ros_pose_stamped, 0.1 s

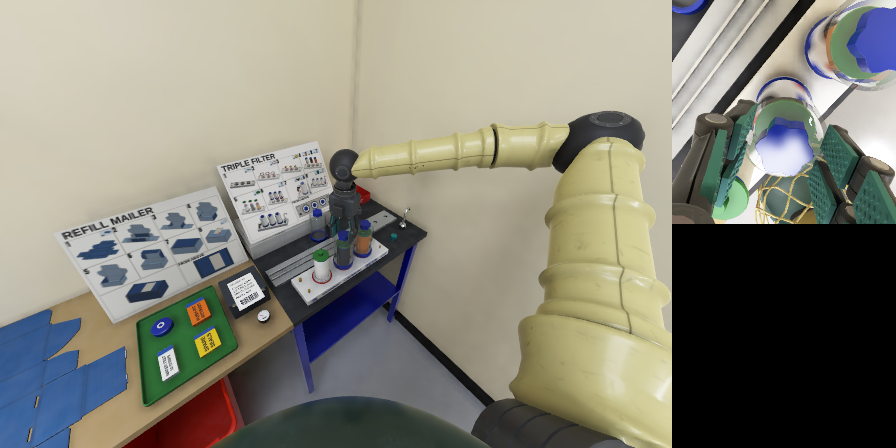R 658 -206 982, 0 0 -100, -70 -72 0, 52. Base. Head -16 39. Camera 133 -25 1465, 75 -22 -63, -28 -96 0
pose: {position: {x: 0.6579, y: -0.2060, z: 0.9819}, orientation: {x: 0.926, y: -0.377, z: -0.002, w: 0.001}}
gripper: {position: 0.0519}
base: {forward: 0.0000, left: 0.0000, turn_left: 0.000}
head: {pan: -0.286, tilt: 0.679}

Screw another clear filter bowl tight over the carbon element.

pose: {position: {x: 0.6580, y: -0.2059, z: 0.9825}, orientation: {x: 0.986, y: -0.167, z: -0.002, w: 0.001}}
gripper: {position: 0.0514}
